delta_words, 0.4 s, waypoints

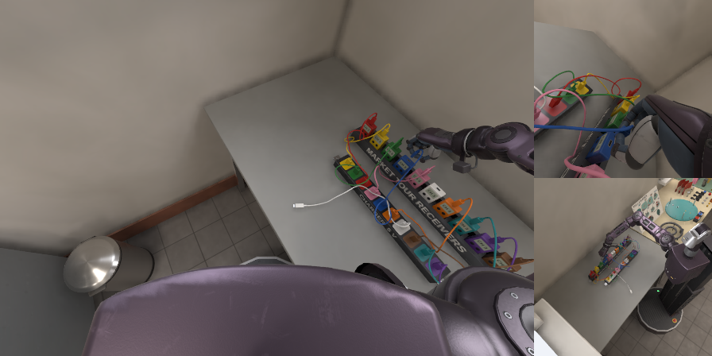R 414 512 337, -3 100 5, -49 -5 87, 1, tips 15 27 90, 16 43 92, 5 38 53, -8 36 47, -19 35 43. Base. Head 0 63. Camera 1432, 0 89 45, 100 0 0

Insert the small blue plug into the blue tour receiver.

R right 4 up 2 near 1 cw 16 close 1t502518491i504484487m500500500r500500500l500500500 B500500500 E501500
